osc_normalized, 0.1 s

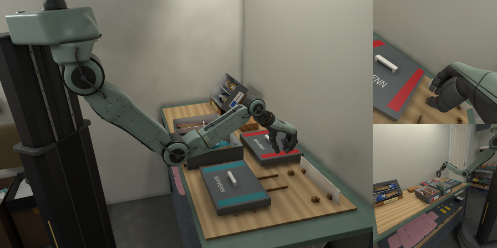R 611 475 129, 5 4 -100, 83 56 7, 16, tips 20 38 149, 30 73 150, 8 73 150, -13 48 80. Base. Camera 732 -659 767, -40 82 -41, 91 41 -7

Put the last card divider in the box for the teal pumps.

[0.108, -0.029, -0.009, 0.008, -0.007, 0.002, 0.73, 0.000, 0.000, 0.000, 0.000, 0.000, 0.000, 0.000, 0.000, 0.000, 0.000, 0.000, 0.000, 0.000, 0.000, 0.000]
